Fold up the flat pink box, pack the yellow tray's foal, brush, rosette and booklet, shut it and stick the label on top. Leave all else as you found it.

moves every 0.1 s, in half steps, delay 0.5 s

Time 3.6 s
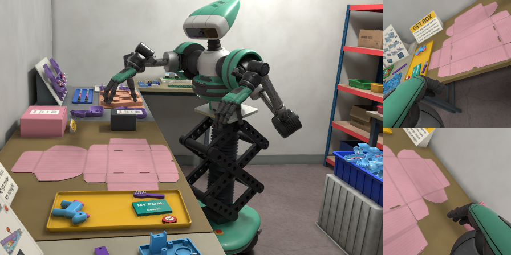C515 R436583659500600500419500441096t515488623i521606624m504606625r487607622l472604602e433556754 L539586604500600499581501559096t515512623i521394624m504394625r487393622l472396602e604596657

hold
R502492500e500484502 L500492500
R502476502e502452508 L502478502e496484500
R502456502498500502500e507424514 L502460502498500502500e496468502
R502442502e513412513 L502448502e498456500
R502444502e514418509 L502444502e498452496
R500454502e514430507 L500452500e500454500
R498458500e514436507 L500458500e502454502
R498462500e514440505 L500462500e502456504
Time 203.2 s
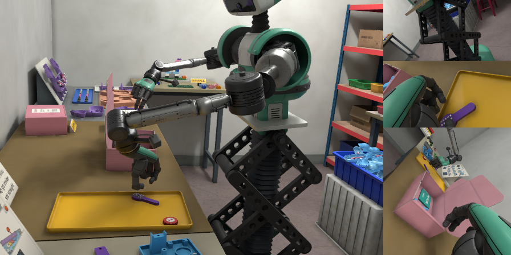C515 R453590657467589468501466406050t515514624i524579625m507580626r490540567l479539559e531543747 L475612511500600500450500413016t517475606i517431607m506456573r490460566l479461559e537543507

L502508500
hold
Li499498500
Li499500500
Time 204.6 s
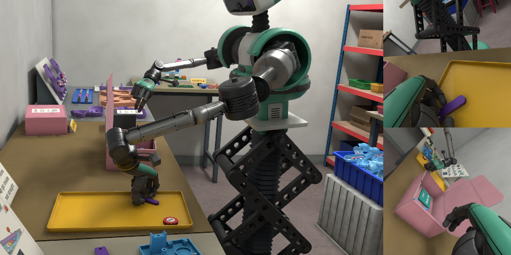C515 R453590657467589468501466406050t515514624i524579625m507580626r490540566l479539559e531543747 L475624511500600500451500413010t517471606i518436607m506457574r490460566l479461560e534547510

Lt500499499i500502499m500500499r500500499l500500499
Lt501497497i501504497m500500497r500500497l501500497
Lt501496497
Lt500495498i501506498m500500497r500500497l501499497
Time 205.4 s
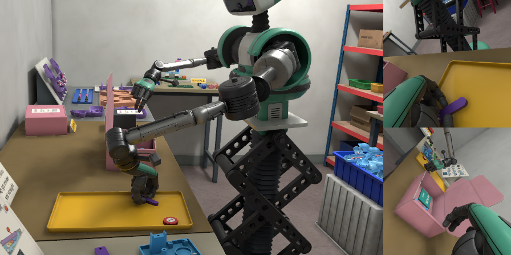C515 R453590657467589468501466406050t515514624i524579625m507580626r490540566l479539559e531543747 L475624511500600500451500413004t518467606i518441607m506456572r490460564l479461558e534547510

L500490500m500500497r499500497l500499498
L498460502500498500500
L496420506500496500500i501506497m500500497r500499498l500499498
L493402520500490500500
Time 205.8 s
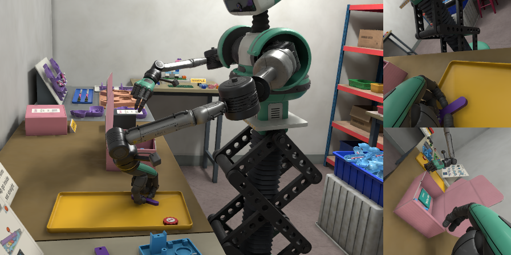C515 R454590657467589468501466406050t515514624i524579625m507580626r490540566l479539559e531543747 L475623511500600500451500413003t518467606i518441608m506456569r491460561l479461555e534547510

L490408537500484500500
L485434557500476500500m500499499r499499499l500499499e517478485
L477462575500468500500e512484489
L474484587502462498500
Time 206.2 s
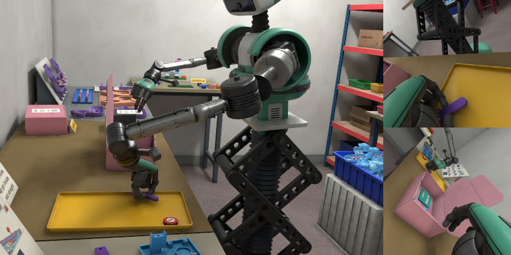C515 R453590657467589468501466406050t515514624i524579625m507580626r490540566l479539559e531543747 L475618511500600500452500412003t518467606i518441608m506456565r490460558l479460552e535546509

L474492591502460500500t500496498r500498499
L474496591502460500500
L474496589500460500500
L474496589500462500500
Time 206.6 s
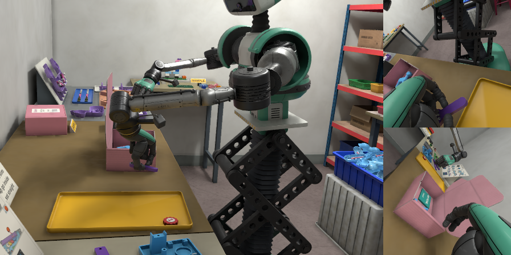C515 R454590657467589468501466406050t515514624i524579625m507580626r490540566l479539559e531543747 L473602518499600500462499408003t518467606i518441608m506456564r490459557l478459551e540539504

L474498591500462502500e494496502
L474498591502460502500
L474496589500460502500
L474496589500462500500
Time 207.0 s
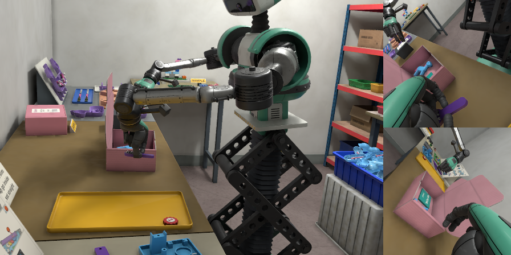C515 R453590657467589468501466406050t515514624i524579625m507580626r490540566l479539559e531543747 L466600539501600500492500400004t518467606i518441608m506455563r490457556l478458551e541539504

L472496589500462500500
L472498589500460502500
L474498589500460502500e463494522
L479520575500468502500e463500524
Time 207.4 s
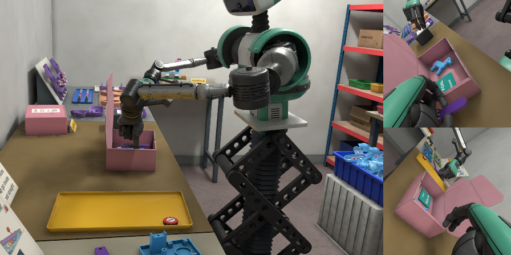C515 R453590657467589468501466406050t515514624i524579625m507580626r490540566l479539559e531543747 L461599558500600500521500402004t518467606i518441608m506455563r490457556l478458551e540539504

L486554549500478502500e473516523
L495586524500488500500e483532521
L498602508e491540518
L502590500e497536514
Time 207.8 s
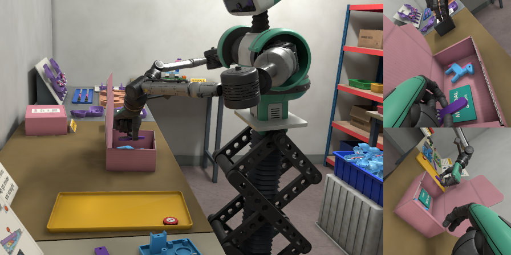C515 R453590657467589468501466406050t515514624i524579625m507580626r490540566l479539559e531543747 L455598577500600500547500412004t518467606i518441608m506455563r490457556l478458551e534540508

L502558498
L500526500
hold
hold
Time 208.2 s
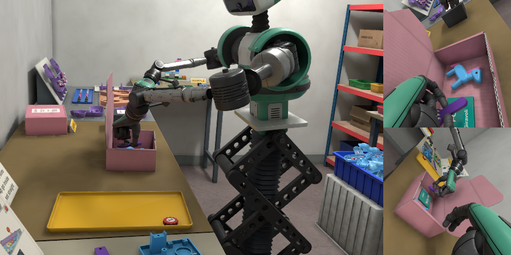C515 R453590657467589468501466406050t515514624i524579625m507580626r490540566l479539559e531543747 L452611586500600500559500419004t518467606i518441608m506455563r490457556l478458551e528542513

hold
L500498498t500497499i501504498
Lt500499500i500501500
L500496500t500501500i500499500
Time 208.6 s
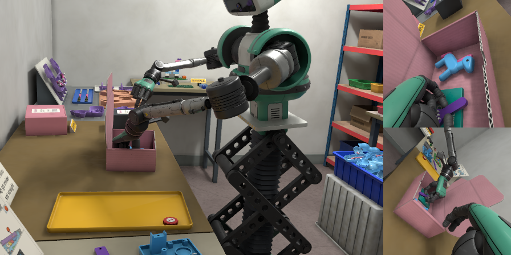C515 R453590657467589468501466406050t515514624i524579625m507580626r490540566l479539559e531543747 L452622586500600500559500419004t518467606i518441608m506455563r490457556l478458551e527548515

L500488500t500502500i500499500
L500452500t500502500i500498500
L500414500t500503500i500497500
L498392500t500506500i499493500m500501502r500501502l500501501
L502396492500498500500t499509500i498489499m500501506r500502504l500501504e509456482
L516430461500486500500t498514502i498485499r500501503l501502506e533462468
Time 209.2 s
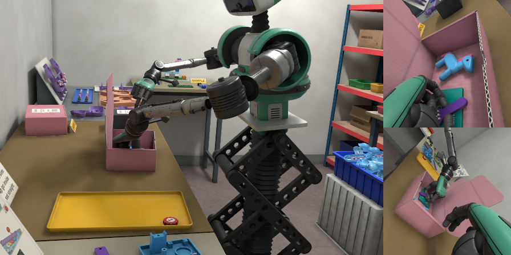C515 R453590657467589468501466406050t515514624i524579625m507580626r490540566l479539559e531543747 L452622586500600500559500419004t518467607i518441608m506455563r490457556l478458551e527548515

L531468424500474498500t498510501m500500506r500501506e562472455
L539496402500466498500m500500505l500500502
L539506398500464500500t500501499m500500504r500500504l500500502
L539512400500464500500m500500503r500500502
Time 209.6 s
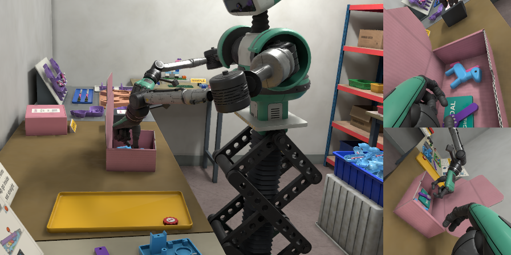C515 R453590657467589468501466406050t515514624i524579625m507580626r490540566l479539559e531543747 L452606586500600500559500419011t518472607i518436608m506456564r490457556l478459551e528543512

L539510400500466498500r500500502l500500502
L539510400500466498500
L539508400500464498500l501500501
L539510400500464500500r500501501
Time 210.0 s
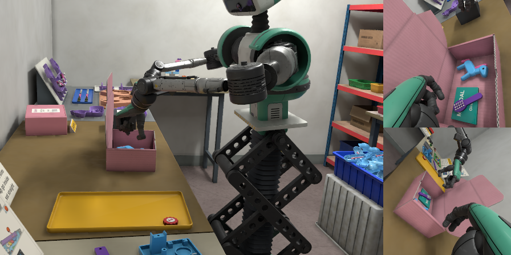C515 R453590657467589467501466406050t515514624i524579625m507580626r490540566l479539559e531543747 L457597573500600500571500430031t515485608i516422607m506457571r490459563l478460557e539536504

L537510400500464500500
L537510400498466498500
L537508400498466498500
L539510400500464500500
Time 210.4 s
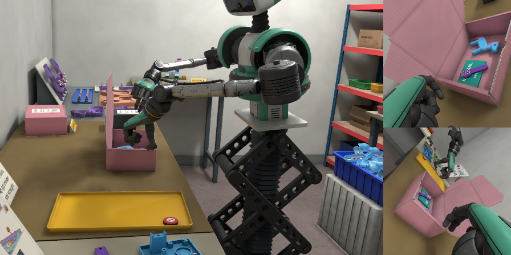C515 R453590657467589468501466406050t515514624i524579625m507580626r490540566l479539559e531543747 L465599554500600500585500448031t516485607i516421607m506457574r490459565l478460559e558533498

L539510400500464500500
L539510400498464500500
L537510400498464500500e542492506
L539510400500466498500
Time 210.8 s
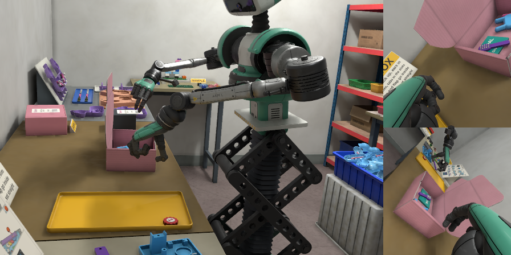C515 R454590657467589468501466406050t515514624i524579625m507580626r490540566l479539559e531543747 L474601530500600500597500475031t516485607i516421607m506457574r490460566l479460559e574529496

L537508398500466500500
L539510398500464498500
L536508406498466498500
L523504441498480500500
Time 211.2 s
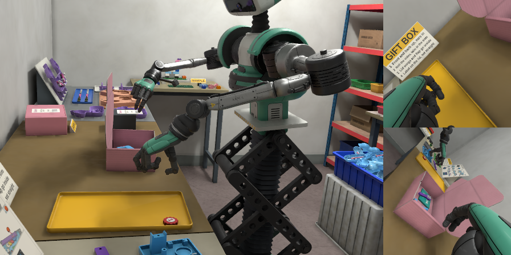C515 R453590657467589468501466406050t515514624i524579625m507580626r490540566l479539559e531543747 L481603511499600500600501497031t516485607i516421607m506457574r490460566l479460559e585525497

hold
L500500498
hold
L500504500
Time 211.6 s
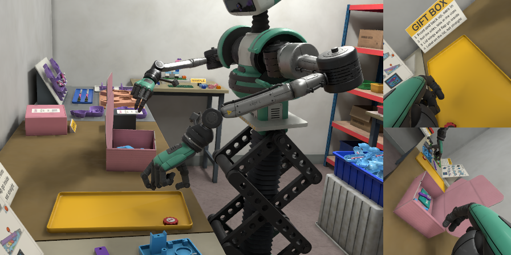C515 R453590657467589468501466406050t515514624i524579625m507580626r490540566l479539559e531543747 L490605490499600500597500523031t516485607i516421607m506457574r490460566l479460559e592524499

L502528498500498500500
L502554496
L502568498500500500500
L502568498
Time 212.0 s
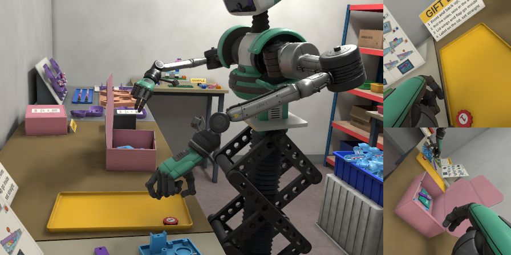C515 R453590657467589468501466406050t515514624i524579625m507580626r490540566l479539559e531543747 L494606480500600500594500534031t516485607i516421607m506457574r490460566l479460559e593523499

L502552500
L502534500
L500516500
hold
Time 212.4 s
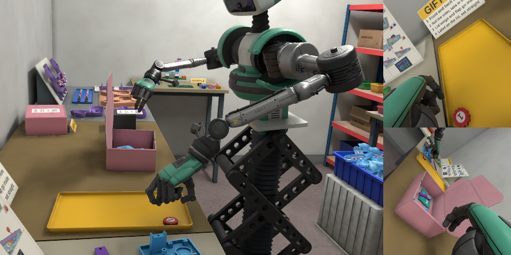C515 R454590657467589468501466406050t515514624i524579625m507580626r490540566l479539559e531543747 L494612479500600500594500535031t516485607i516421607m506457574r490460566l479460559e591524499

hold
hold
L502506498
L502502498t502500500
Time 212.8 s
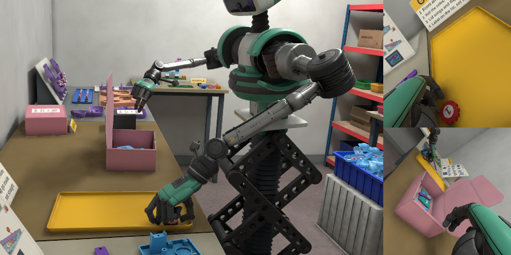C515 R453590657467589468501466406050t515514624i524579625m507580626r490540566l479539559e531543747 L494622479500600500594500535031t516485607i516421607m506457574r490460566l479460559e586526498

L502500496
L500496496t502500500
L494498496
L488502495
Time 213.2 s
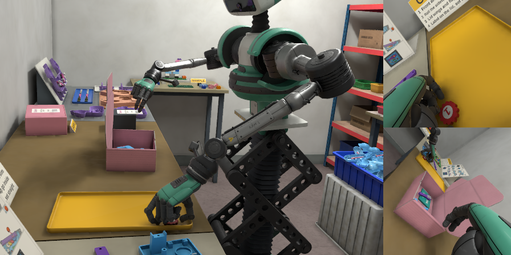C515 R454590657467589468501466406050t515514624i524579625m507580626r490540567l479539559e531543747 L494623479501600500594499535031t515485607i516421607m506457574r490460566l479460559e585527497

L490506496
L496508498t499499500
L500508500
hold
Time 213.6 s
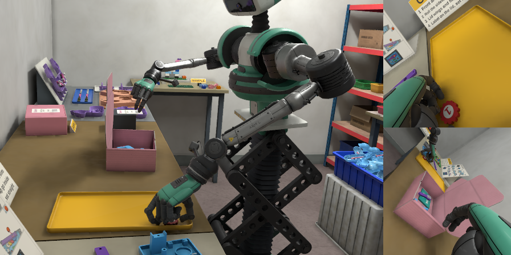C515 R453590657467589468501466406050t515514624i524579625m507580626r490540566l479539559e531543747 L494622479501600500594499535031t516485607i516421607m506457574r490460566l479460559e586527498

hold
hold
L500504498
L500500496t500499499
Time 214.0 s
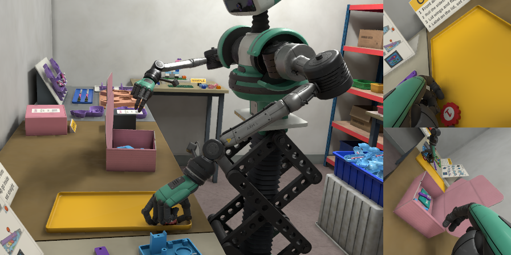C515 R454590657467589468501466406050t515514624i524579625m507580626r490540566l479539559e531543747 L492623478500600500594500535031t517485607i516421607m506457574r490460566l479460559e584527497

L496500494
L492502494
L488502497
L490500496
L492504496t500501500
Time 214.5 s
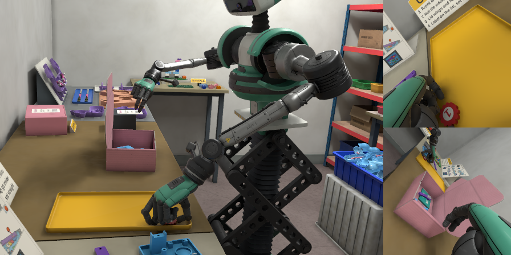C515 R454590657467589468501466406050t515514624i524579625m507580626r490540566l479539559e531543747 L492623479501600500594499535031t516485607i516421607m506457574r490460566l479460559e584527497

L496506498
L500506500
Li500499501
hold
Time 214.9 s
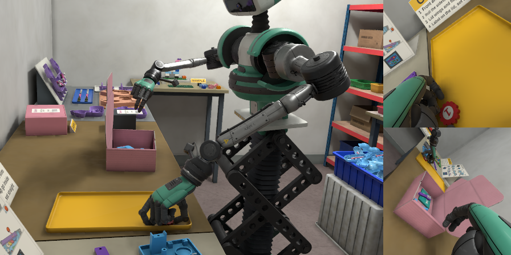C515 R453590657467589468501466406050t515514624i524579625m507580626r490540566l479539559e531543747 L490623478500600500594500535030t516484607i516422607m506457574r490460566l479460559e583528497

hold
Lt501495500i501505501
L500504500
L502502500
Lt500497499i500505500
Lt500498500i500505500
Lt500498500i500505500
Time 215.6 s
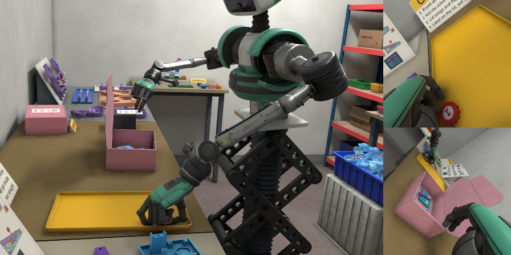C515 R454590657467589468501466406050t515514624i524579625m507580626r490540566l479539559e531543747 L489623477499600500594501535030t516484607i516422607m506457574r490460566l479460559e582528497

Li500505500
L500502500t500502500i500501500
Lt500499499i500502499m500500498r500499498l500500498
Lt500497499i500503499m500500497r500500497
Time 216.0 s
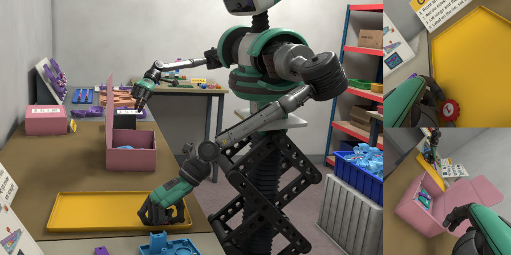C515 R453590657467589468501466406050t515514624i524579625m507580626r490540566l479539559e531543747 L489623477499600500594501535022t517479607i517427608m506457574r490460566l479460559e582528497

Lt501495499i501504499m500500497r500500497l501500497
Li501505499m500500497r500500497
Lt501496499m500500497r500500497l501500498
L500500500t500497499m500500497r500500497l500500498
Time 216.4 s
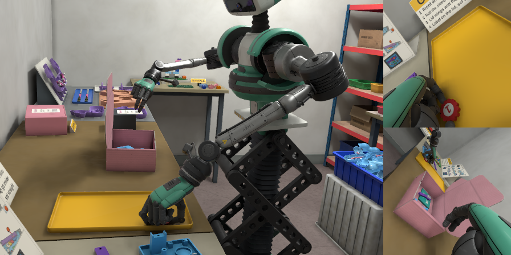C515 R453590657467589468501466406050t515514624i524579625m507580626r490540566l479539559e531543747 L489623477499600500594501535020t516478607i517431608m506457574r490460566l479460559e582528497

Lt500496499m500500497r500500497l500500498
L500496500m500500497r500500497l500500498
L500488500t499498499i500504499m500500497r500499498l500499498
L498464504t499499499i500503499m500499498l500499499
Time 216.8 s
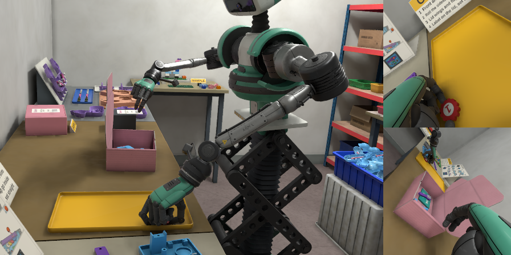C515 R453590657467589468501466406050t515514624i524579625m507580626r490540566l479539559e531543747 L489623477500600500594500535018t517477606i517431607m506457571r490460563l479460556e582528497

L494428510m500499501r499498500l500499501
L491406520t500499499m500500502r499499501
L488406535r500499502l500500502
L483428555500498498500
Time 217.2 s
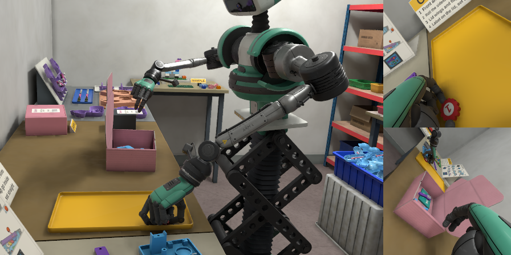C515 R453590657467589468501466406050t515514624i524579625m507580626r490540566l479539559e531543747 L489623477500600500594500535018t517477607i517431607m506456567r490460560l479460554e582528497

L474460577500496498500t500498499i500504499l500501500
L466484594500496500500i501505499m500500499r500500499l500500499
L465494600502496500500t500497499r500500498l500500498
L465496602i501506498m500499498r500499497
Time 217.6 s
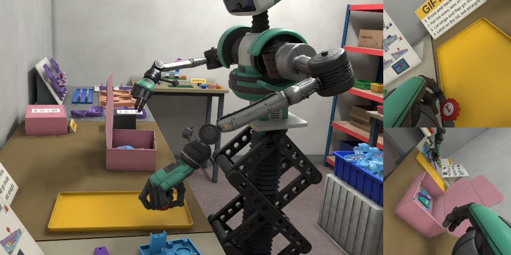C515 R453590657467589468501466406050t515514624i524579625m507580626r490540566l479539559e531543747 L489610479499600500594501535018t517476606i517431608m506456566r490459559l478459553e587525498

L467498602500498500500m500499498l501499498
L467498602500496500500m500499498r499499498
L467498602m500500498l500499499
L467496602500496500500
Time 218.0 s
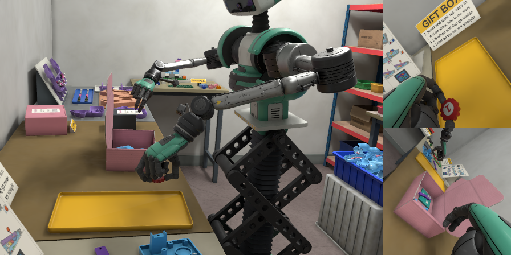C515 R454590657467589468501466406050t515514624i524579625m507580626r490540566l479539559e531543747 L484600495500600499593500537018t517476606i517431608m506456567r490458560l478460554e587525498

L467496600e414522508
L467496600500496500500i501505498
L465496600i501506498
L467498602500496498500t500498499i501505498
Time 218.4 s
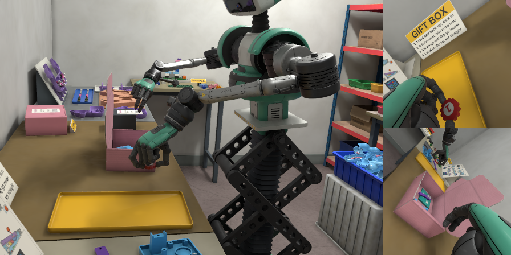C515 R453590657467589468501466406050t515514624i524579625m507580626r490540566l479539559e531543747 L476600516500600500592500540018t517476606i517431608m506455564r490457557l479459552e576529496

L467498600m500500501
L467498600500496500500t500499499i500503499m500500502r500501501l501501501e406522542
L467498600r500501502e408518550
L467496600500496500500m500501503r500501502l501501502e411518558
